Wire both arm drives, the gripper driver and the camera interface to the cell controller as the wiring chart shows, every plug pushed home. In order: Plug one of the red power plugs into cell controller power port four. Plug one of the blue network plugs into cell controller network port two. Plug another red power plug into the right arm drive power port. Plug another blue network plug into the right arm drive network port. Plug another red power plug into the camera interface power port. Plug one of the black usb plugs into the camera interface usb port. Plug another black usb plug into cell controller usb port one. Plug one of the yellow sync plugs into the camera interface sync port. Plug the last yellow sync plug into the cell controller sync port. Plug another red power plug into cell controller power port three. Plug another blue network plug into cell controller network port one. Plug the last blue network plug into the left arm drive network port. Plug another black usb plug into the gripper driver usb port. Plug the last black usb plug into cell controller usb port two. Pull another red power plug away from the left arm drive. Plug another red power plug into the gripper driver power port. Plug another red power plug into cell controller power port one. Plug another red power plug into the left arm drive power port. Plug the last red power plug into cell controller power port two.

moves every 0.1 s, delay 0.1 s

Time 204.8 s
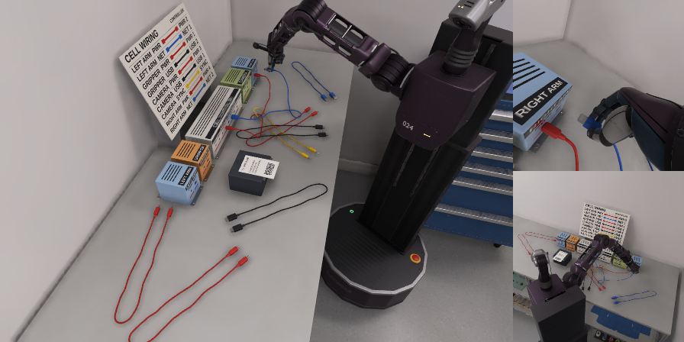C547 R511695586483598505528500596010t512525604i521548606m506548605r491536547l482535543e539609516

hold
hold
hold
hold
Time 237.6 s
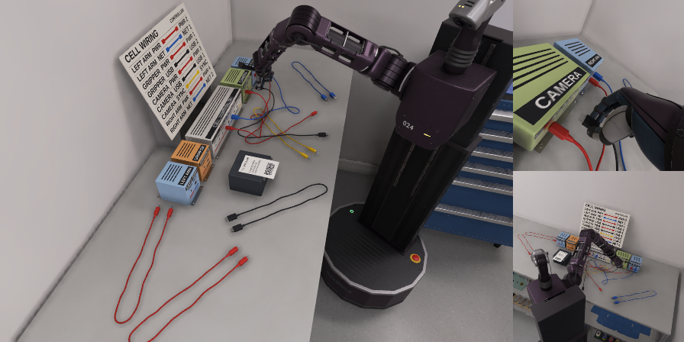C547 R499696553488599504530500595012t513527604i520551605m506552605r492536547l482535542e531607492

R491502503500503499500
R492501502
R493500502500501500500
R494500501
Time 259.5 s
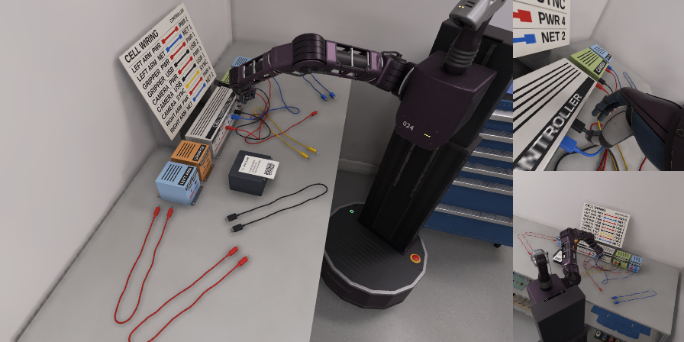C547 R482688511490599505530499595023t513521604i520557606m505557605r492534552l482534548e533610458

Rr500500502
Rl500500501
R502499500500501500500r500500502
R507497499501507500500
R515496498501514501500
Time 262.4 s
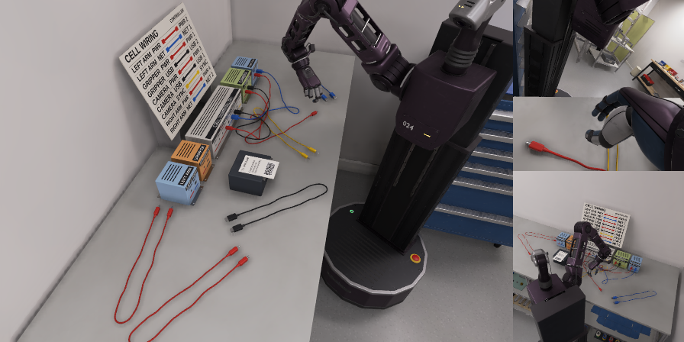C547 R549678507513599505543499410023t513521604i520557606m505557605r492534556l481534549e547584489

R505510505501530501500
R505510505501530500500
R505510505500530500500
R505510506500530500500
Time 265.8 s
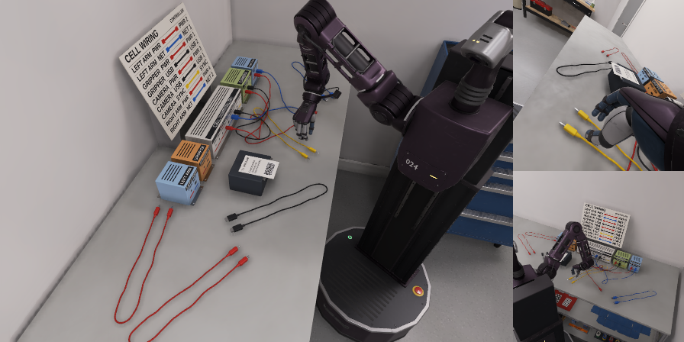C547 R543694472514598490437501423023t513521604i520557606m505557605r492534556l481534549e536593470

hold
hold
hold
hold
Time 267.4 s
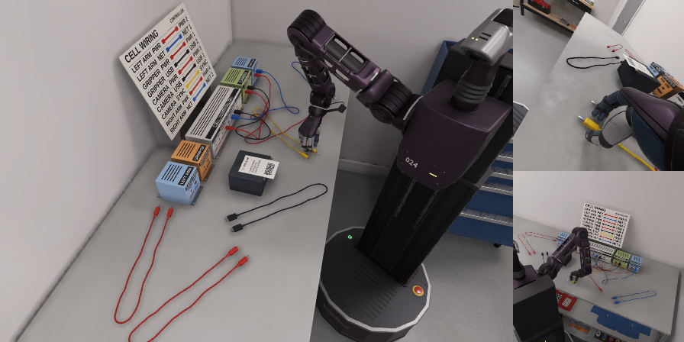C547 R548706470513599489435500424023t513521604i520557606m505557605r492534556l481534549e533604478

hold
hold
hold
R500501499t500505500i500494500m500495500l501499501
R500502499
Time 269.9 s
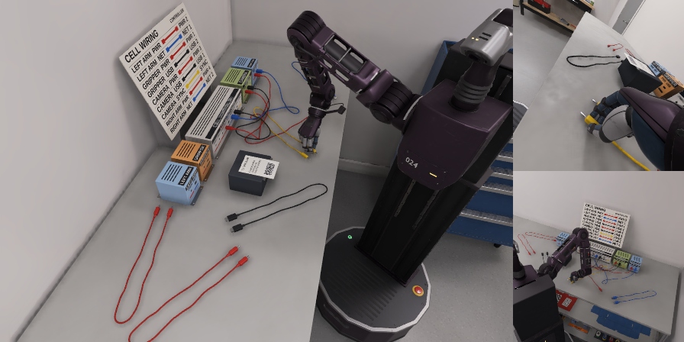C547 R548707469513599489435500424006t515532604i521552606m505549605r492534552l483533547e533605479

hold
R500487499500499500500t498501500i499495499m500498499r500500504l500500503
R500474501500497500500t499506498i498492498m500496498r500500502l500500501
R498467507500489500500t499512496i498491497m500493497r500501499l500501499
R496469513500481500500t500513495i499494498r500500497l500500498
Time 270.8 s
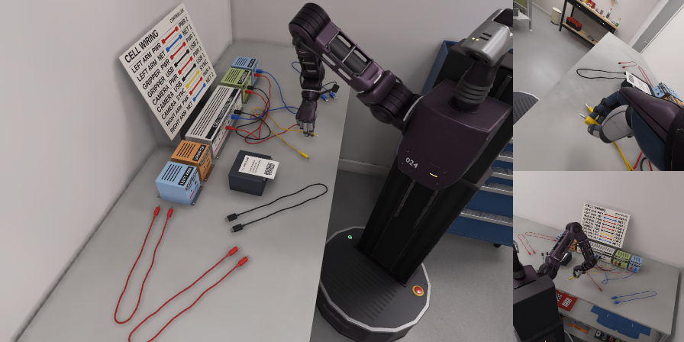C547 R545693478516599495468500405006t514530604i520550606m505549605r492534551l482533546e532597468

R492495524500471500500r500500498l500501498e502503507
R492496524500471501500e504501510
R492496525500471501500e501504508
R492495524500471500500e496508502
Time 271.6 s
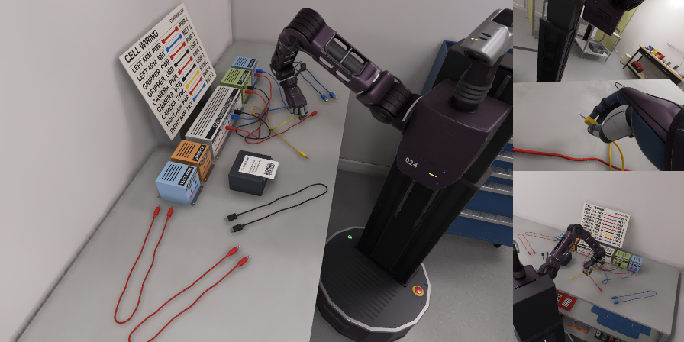C547 R537689499515599508546500411006t514531604i520550606m505549605r492535548l482535543e530601470

R493496524500472500500t502513495r499501499
R493496524500471500500
R492496524500471500500
R492496524501471501500
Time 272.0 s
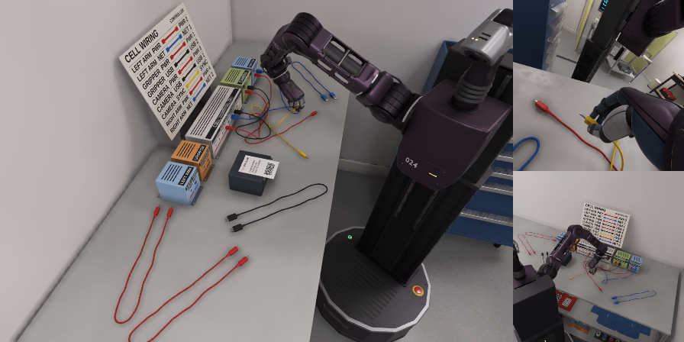C547 R534688509511599512577499437006t515531604i521550606m505549605r491535547l482535543e529603470

R492498525501472501500
R492499524500471500500
R493500524500471500500
R493500525501471500500
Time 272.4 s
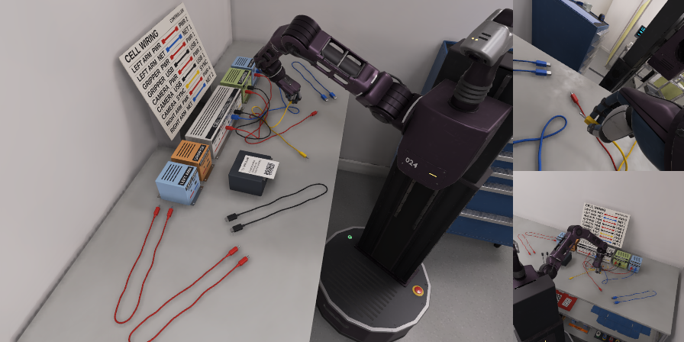C547 R530687519505599515596499471006t515531604i521550606m505549605r491535547l481535543e528604469

R493500525501471501500
R493500525500471501500
R493500525500471500500
R493500525501471500500
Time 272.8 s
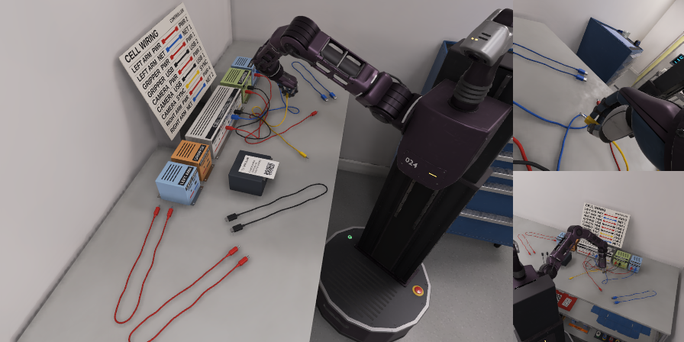C547 R526688529498599516599500511006t515531604i521550606m505549605r491535547l481535543e528605470

R493500525501472501500
R493500525501471501500
R493500525500471501500
R493500525500471500500
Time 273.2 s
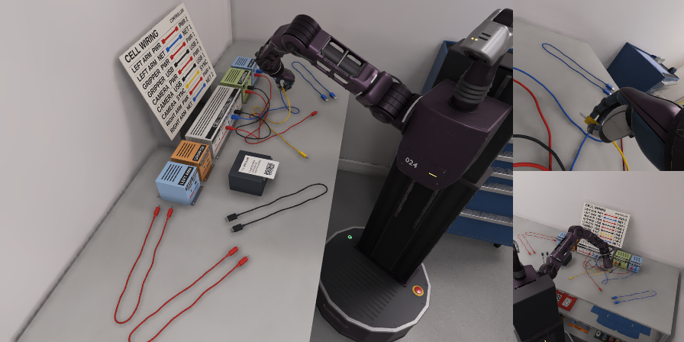C547 R522688539492599514587500549006t515531604i521550606m505549605r491535547l481535543e529604472

R493501525500471500500
R493501525501471501500
R491502525501471501500
R488503525501472501500
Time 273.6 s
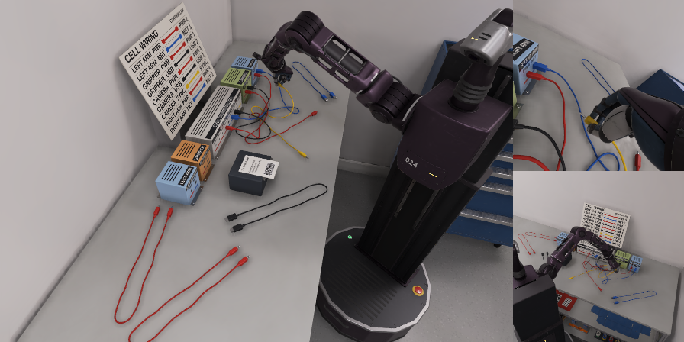C547 R519688550487599510561500579006t515531604i521550606m505549605r491535547l481535543e533604478

R479510524500474501500
R472516521500478501500e504524522
R470518516500485501500e499528516
R475514509501491501500
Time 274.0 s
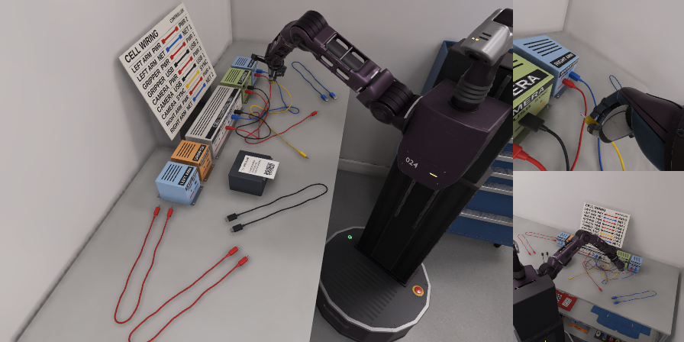C547 R510693559485599505531501595006t515531604i521550606m505549605r491535547l481535543e535611486

R486508503
R496503500
hold
hold
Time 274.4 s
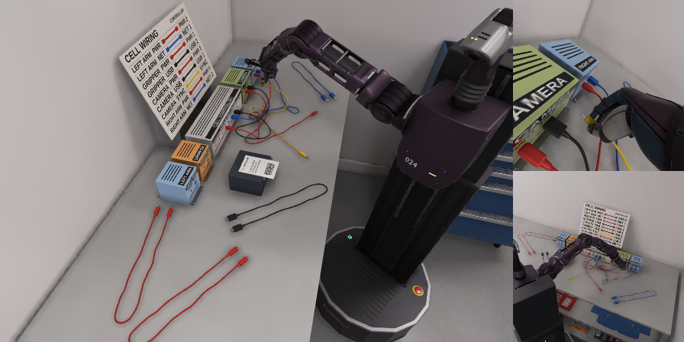C547 R504696560484599504526500596006t515531604i521550606m505549605r491535547l481535543e534614487

hold
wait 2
R495500501500497499500
R490501502500494498500
R488502503500493498500e500512505
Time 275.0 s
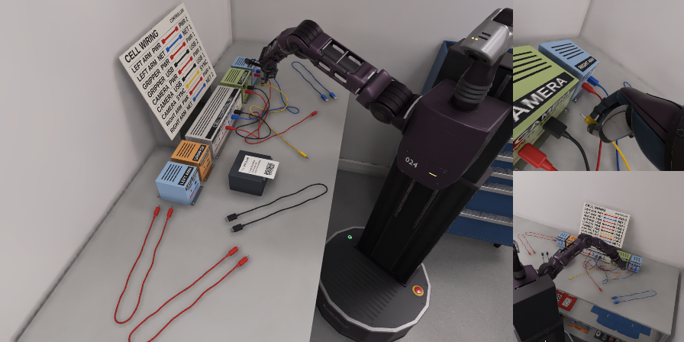C547 R503696561484599504524500597006t515531604i521550606m505549605r491535547l481535543e534615488

R489502503500494498500e500512504
R491500502e499511503
R492500501500498500500e499510503
R493499501e498510502
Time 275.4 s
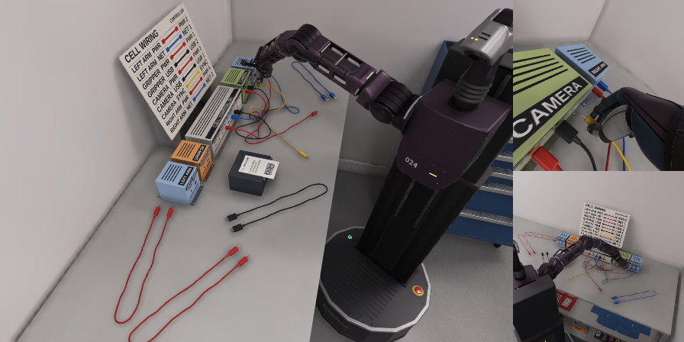C547 R499697562486599503517500598006t515531604i521550606m505549605r491535547l481535543e534619489

R494500501e499509501
R496500500
R497499499
R497499499
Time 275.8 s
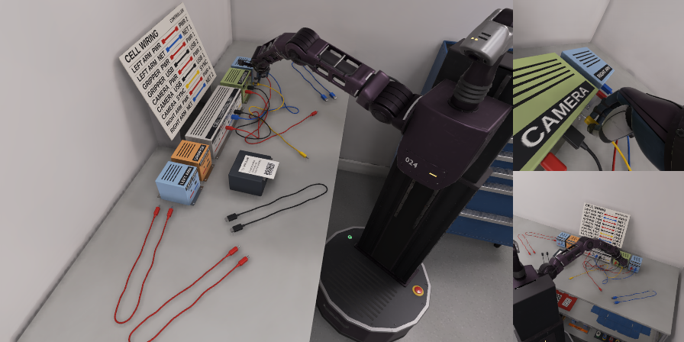C547 R496697563486599503517500599006t515531604i521551606m505549605r491535547l481535543e533621489

R497499499
hold
R499499499
hold
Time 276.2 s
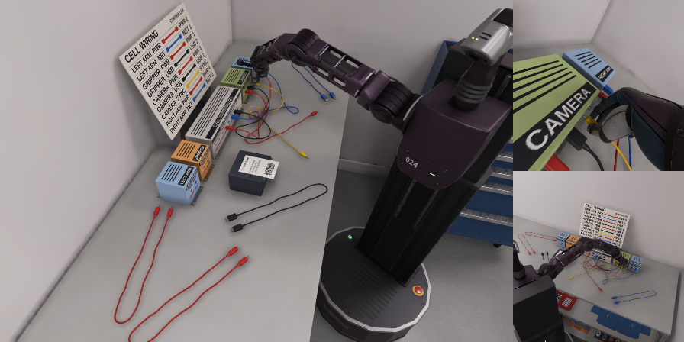C547 R496697563486599503517500599006t515531604i521551606m505549605r491535547l481535543e533622489

hold
Rt501520491i498491497m499490495r500501500
R499499499t502526487i498488496m499487494
R497499499t502527486m499487493
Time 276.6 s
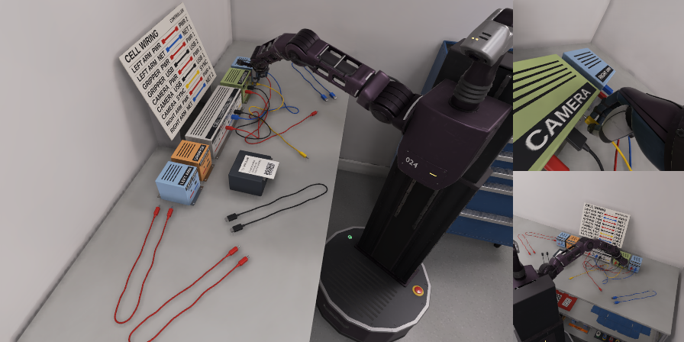C547 R496697563486599503517500599005t514532604i520551606m504549605r491536547l481535543e533622489

R495500499i498487495
R493500500t503526487
R493500500
R492499500
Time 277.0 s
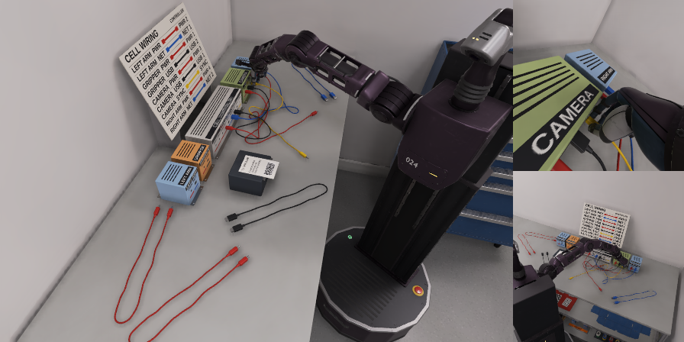C547 R494697563487599503517500599005t513532604i521550606m501548605r491536547l481535543e533624490

R491500499
R489500499
R489500499
R491500499
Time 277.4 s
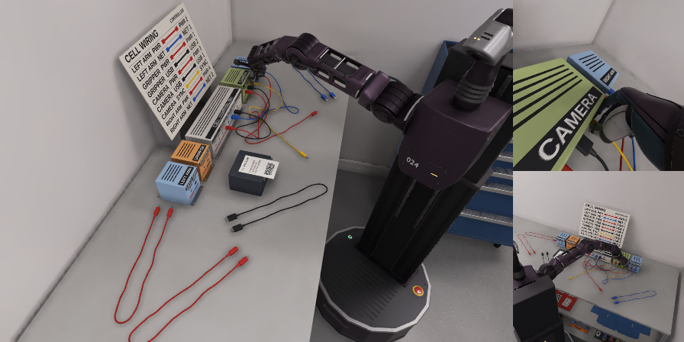C547 R493697564487599503518500598005t513532603i520550606m501548605r491536547l481535543e534626491

hold
hold
R495500499t503524488i497485493
R498500498
R501499498
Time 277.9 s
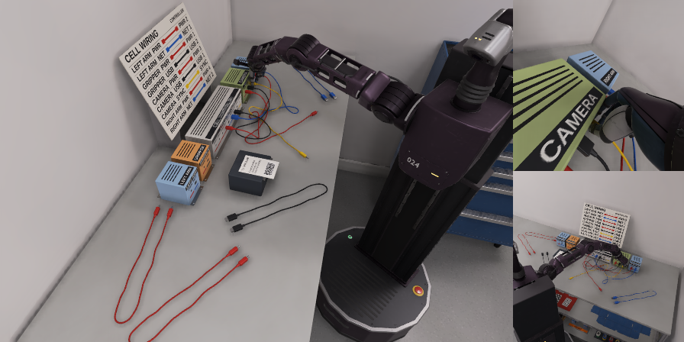C547 R493697564486599503518499598005t512532603i520550606m501548605r491536547l481535543e533626491

R504499498
R504499498
hold
hold
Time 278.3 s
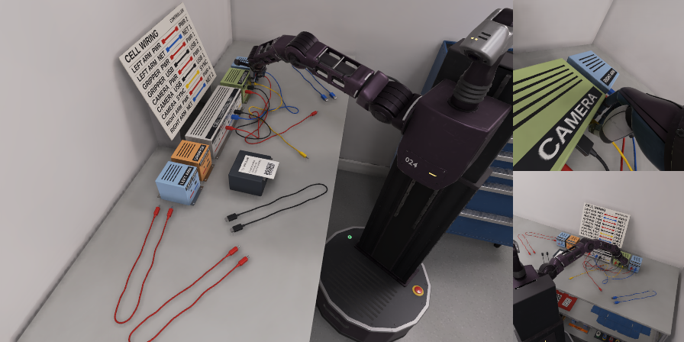C547 R493697563486599503517500599005t513532603i520551605m501548605r491536547l481535543e533624490

R502498497t502519492i498488496m503490495
Rt500507498i499496499m501497499
R502496498t500499500i500501500m499501500
R502494498t499497500i500503500m498503500
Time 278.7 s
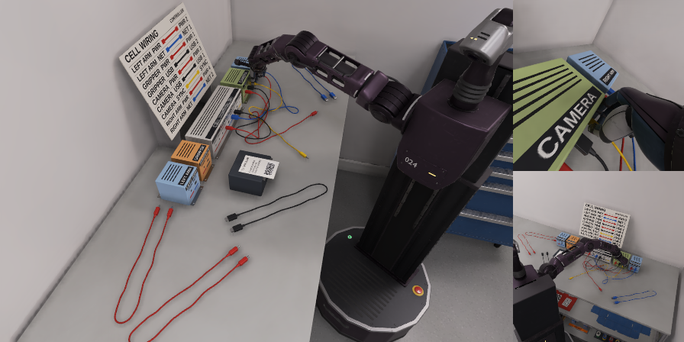C547 R493697563486599503517500599007t514531604i520552606m502549606r491536547l481535543e533623490

R504488498t499497500i500503500m498503500
R506483497
R508481496t500497500i500500499m500501500r500500501l500500501
R510482496i500499500m502501500r500499504l500499503e500484493
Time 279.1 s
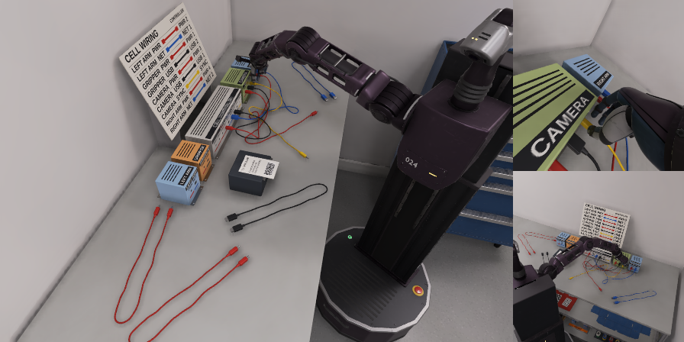C547 R495692563486599503517500599013t513528604i520554606m501552605r491536547l481535543e534618488

R508488497t500497501m503501500r500497504l501497504e499491496
Rm503501500r500498505l500499503e498499497
Rm502501500r500500503
Rm502501500r500500503l500500501
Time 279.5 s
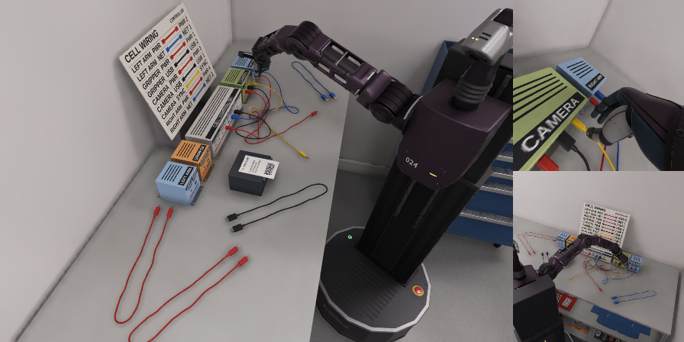C547 R497689562486599503517500599016t513525605i520554606m504553605r491534552l481533547e533615486

Rl501500501
Rr500500502l501500501
Rr500500502l500500501
R501499498l500500501
Rl500500501
Rl500500501
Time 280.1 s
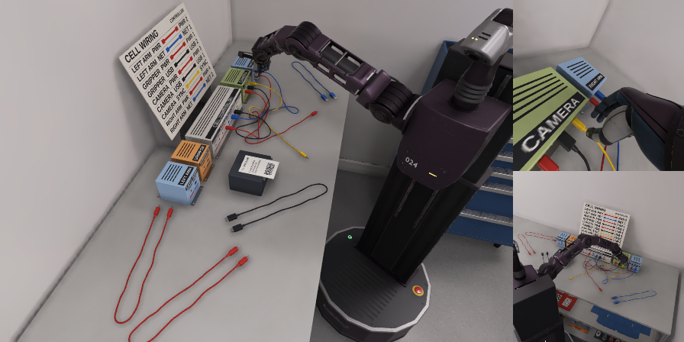C547 R497689562486599503517500599016t513525605i520554606m505554605r491534555l482533548e533615486

Rl500500501
hold
Rl501500501
R502499496500504500500t500496500i500504500m500504500
R505499491500510500500
R510498484500517501500
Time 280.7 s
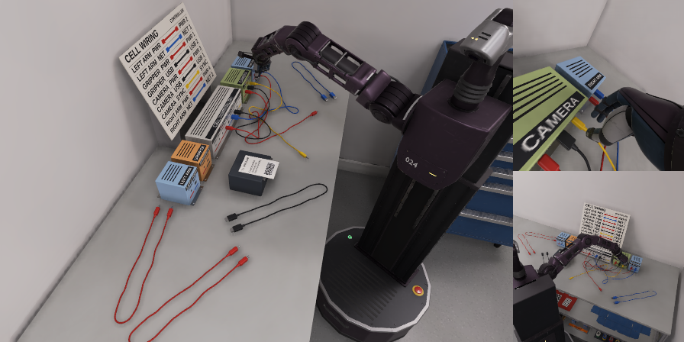C547 R498689561486599503522500597021t513522605i520556606m505557605r491534556l482533550e532615485

R515498477500523501500
R519498472500527500500
R521498469500529499500
R521498468500529499500
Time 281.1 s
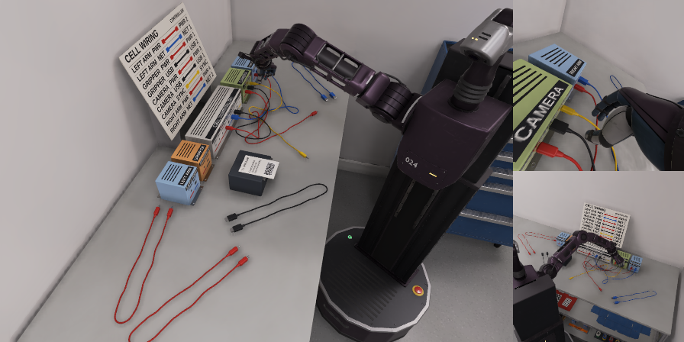C547 R505688552487599508554500584024t513521605i520557606m505558606r491534556l482533550e527612475

R521498468500530500500
R520498469499529500500
R521498469499530499500
R521498469499530499500
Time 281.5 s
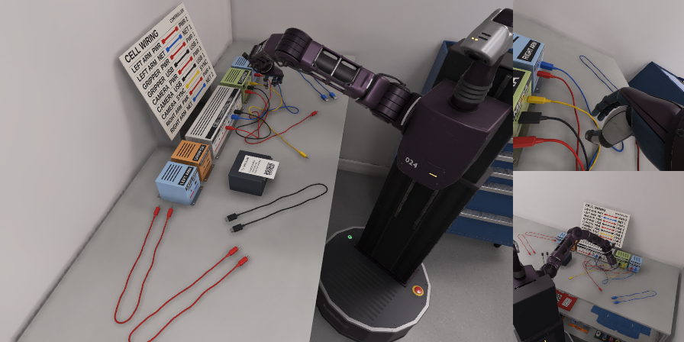C547 R513688540491599512583500556024t513521605i520557606m505558606r491534556l482533550e523611466

R520498469500529499500
R521499469500529500500
R521499469499529500500
R521498469499530500500
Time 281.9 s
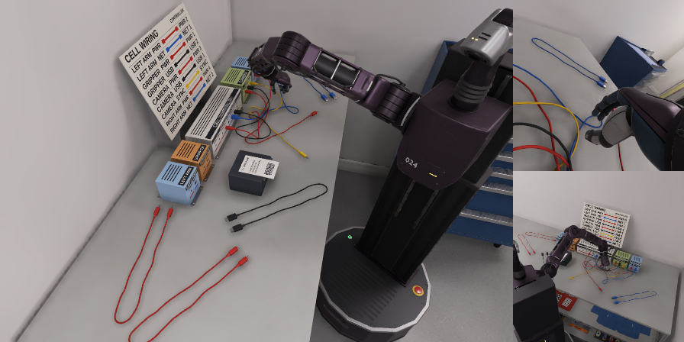C547 R522687528497599515598500520024t513521605i520557606m505558606r491534556l482533550e522611461

R520498470499530499500
R520498470499530499500
R520498470499529500500e502494500
R518498470500529500500e503493501
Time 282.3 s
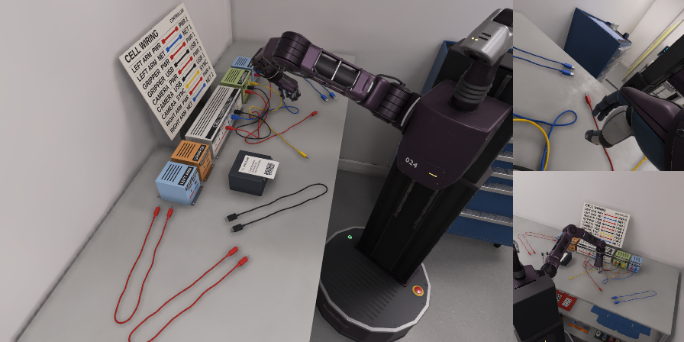C547 R530687517503599515598500480024t513521605i520557606m505558606r491534556l482533550e522609459

R516499471500530500500e502496501
R511500473500530500500e504495505
R507500474499530500500e508490511
R504500475499529500500e512486516
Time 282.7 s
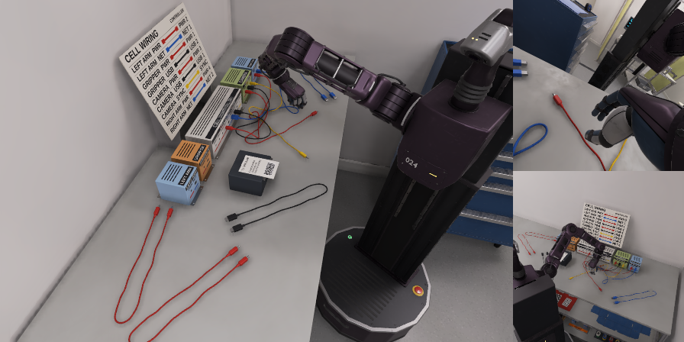C547 R535687506509599512582500442024t513521605i520558606m505558606r491534556l482533550e524605460

R502500477499529500500e514486518
R500501477500529500500e515486518
R499501477500529500500e514487516
R500501476500529500500e511490510
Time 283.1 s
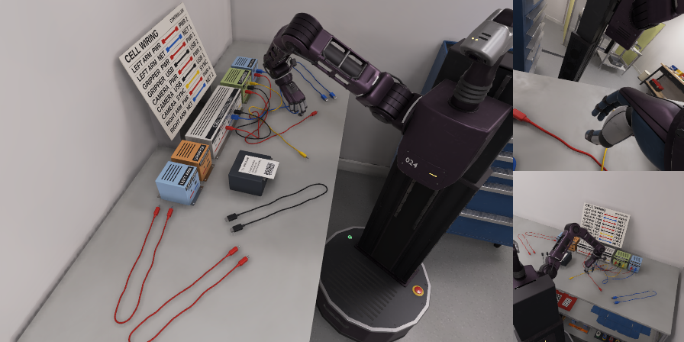C547 R535687497513599508553500415024t513521605i520558606m505558606r491534556l482533550e529599466

R500500476499529500500e508492506
R500500476500529500500e511490507
R500500477500529500500e511488507
R500501477500529500500e509490504
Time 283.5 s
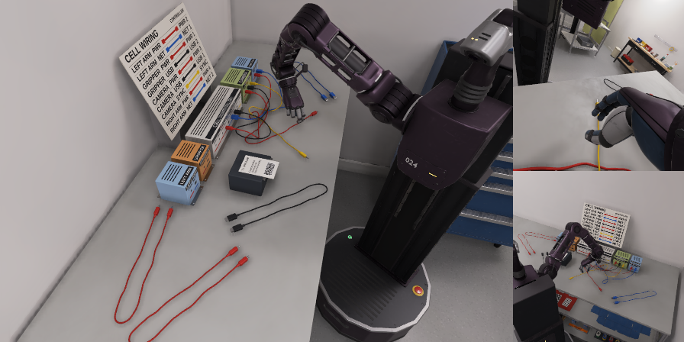C547 R535688488515599502515500401024t513521605i520558606m505558606r491534556l482533550e534595468

R499501477500529500500
R499501476500529500500
R500500476500529500500e502494493
R500500477500529500500
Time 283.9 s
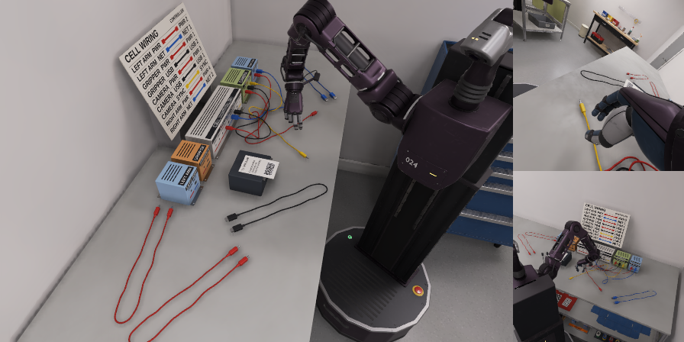C547 R535688478515599496475500403024t513521605i520558606m505558606r491534556l482533550e536591467

R500501477500529500500
R500502478499528500500e502495494
R501504479499528500500e496500491
R501508484500524499500
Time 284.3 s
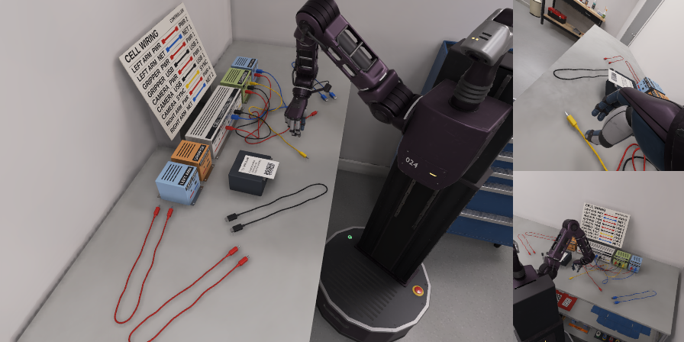C547 R535689470512599490439499421024t513521605i520558606m505558606r491534556l482533550e536589463

R500512491499519499500
R500512496499512499500
R501507499499506499500
hold
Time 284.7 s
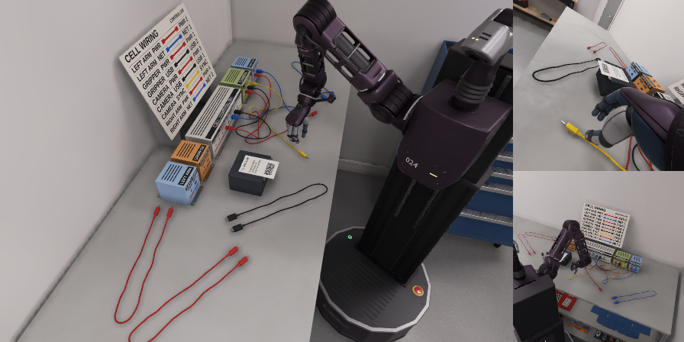C547 R535693467512598487425500434024t513521605i520558606m505558606r491534556l482533550e535591465

hold
hold
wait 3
R500500499
R499500500
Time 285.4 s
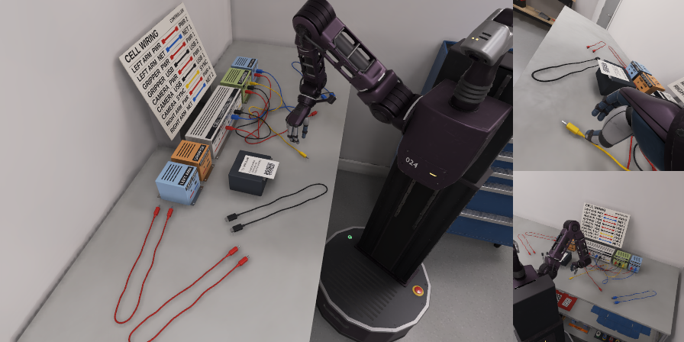C547 R535693467512598486425500434024t513521605i520558606m505558606r491534556l482533550e535591465

hold
hold
hold
R504506496
R507512493501501501500
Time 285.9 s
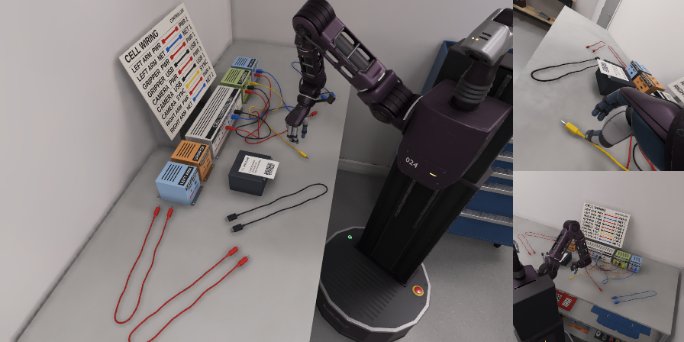C547 R535693468512598486425500434024t513521605i520558606m505558606r491534556l482533550e534592466

R509518491
R508519492501501500500
R506519494500501500500
R504518496
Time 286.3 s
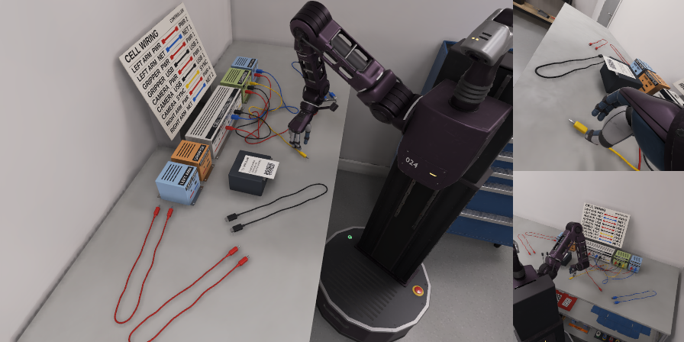C547 R538700465511599487424500435024t513521605i520558606m505558606r491534556l482533550e533597471

R503515498
R501512498
hold
R500502499
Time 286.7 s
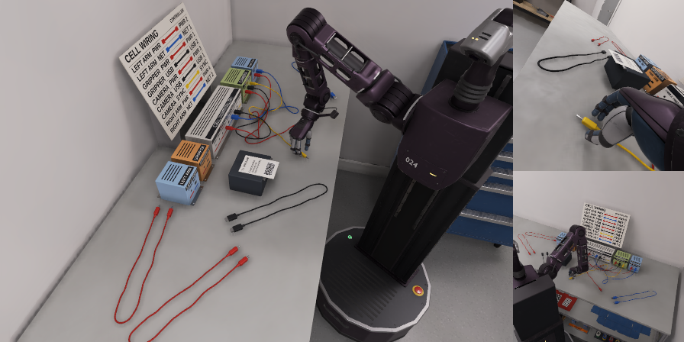C547 R539706464511598487424500435024t513521605i520558606m505558606r491534556l482533550e532602474

hold
hold
R501501500t500507500i500493500m500494500
R501502500
R501502500t500507500i500493500m500494500
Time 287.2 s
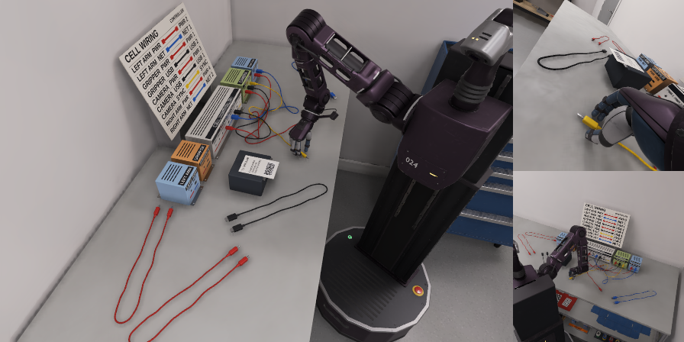C547 R539707464511599487424500435016t513525605i520553606m505554606r491534556l482533550e532602475

Rt500506499i500493499m500494499
Rt500506500i500493500m500494500
Rt500502500i500496500m500495500
Rt500504499i499497499m500499499
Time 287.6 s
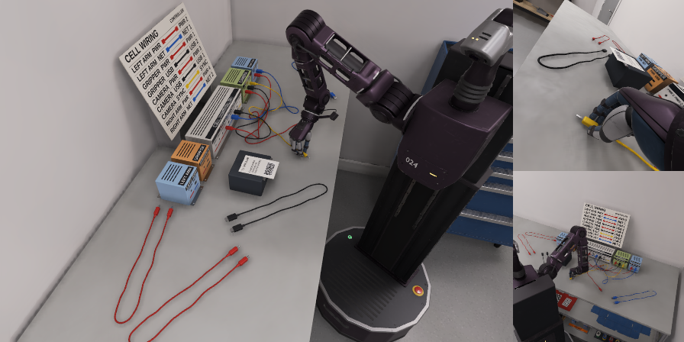C547 R539707464511599487424500435008t513528606i521548607m505549606r491534556l482533550e532603475

Rt501509496i499496497m500497497r500500498l500500499
Rt501515494i498494497m500496497l500500498
Rt502515494i499493497m499495497r500500497
Rl501500498
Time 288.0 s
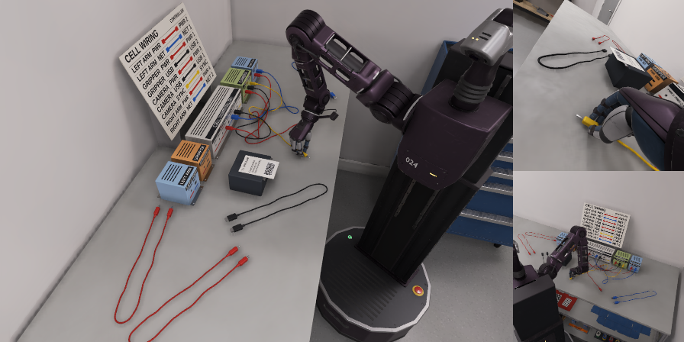C547 R539707464511598487424500435006t513530604i520548606m506549605r492534554l482533548e532603475

Rt502513496i499492497m499494498r500500498l501500498
Rr500500498
R500493499501501500500r500500498l500500498
R500481499501502500500
